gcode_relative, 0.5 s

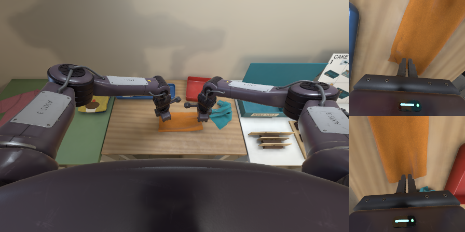R 480 -149 40, 4 0 -100, 100 0 4, 5. L 484 58 41, 4 1 -100, -93 -37 -4, 6. Base. Head 0 62. Camera 121 -1 756, 47 0 -88, 0 -100 0

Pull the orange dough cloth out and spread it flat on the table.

T1 G91 G1 X-3.9 Y-0.9 Z-25.4 A0.0 B0.9 C-0.3 S7.7
T2 G91 G1 X-0.9 Y1.7 Z-26.2 A0.1 B1.3 C4.7 S7.8
